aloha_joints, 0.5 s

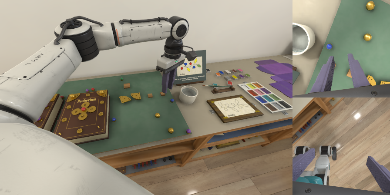R joints 152 67 -116 118 -55 108 -119, 311 -309 295, 0 0 -100, -17 -98 0, 128. L joints 97 23 -94 69 99 -90 -63, 557 132 116, -2 -3 -100, -94 34 1, 33. Torso joints 330. Base. Head 27 46. Camera 142 37 480, 62 32 -72, 46 -89 0
[1.692, 0.397, -1.646, 1.209, 1.721, -1.579, -1.106, 0.26, 2.655, 1.173, -2.020, 2.065, -0.952, 1.878, -2.069, 1.00, 0.330, 0.000, 0.000, 0.000, 0.473, 0.803]

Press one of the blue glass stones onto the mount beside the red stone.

[1.584, 0.230, -1.667, 0.985, 1.641, -1.498, -1.189, 0.26, 2.654, 1.174, -2.020, 2.065, -0.952, 1.878, -2.070, 1.00, 0.330, 0.000, 0.000, 0.000, 0.472, 0.803]
